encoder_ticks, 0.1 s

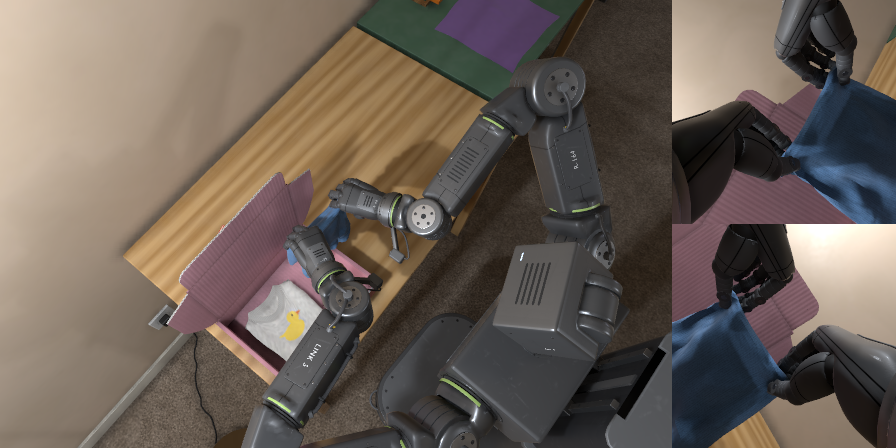R joints 135 24 -113 131 -138 70 -84, 478 13 253, 61 0 -79, 72 43 55, 4, tips 13 29 105, 17 46 106, 3 44 106, -10 38 103, -23 40 92. L joints 131 55 -113 142 38 -64 77, 478 115 253, 61 0 -79, -72 42 -56, 3, tips 13 -29 105, 17 -45 106, 3 -44 106, -11 -39 103, -24 -40 92. Torso joints 560. Base. Camera 177 301 1116, 29 -27 -92, -74 -67 -4
3579,2324,762,3544,473,2846,1093,4,13,29,105,17,46,106,3,44,106,-10,38,103,-23,40,92,3540,2671,764,3663,2477,1324,2927,3,13,-29,105,17,-45,106,3,-44,106,-11,-39,103,-24,-40,92,560,0,0,2048

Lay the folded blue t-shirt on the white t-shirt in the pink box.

3579,2328,761,3546,471,2844,1092,0,14,43,100,17,36,103,4,38,104,-10,38,103,-23,40,92,3539,2668,764,3662,2477,1323,2927,1,14,-44,100,17,-35,102,4,-40,104,-11,-38,102,-23,-40,92,560,-11,51,2055
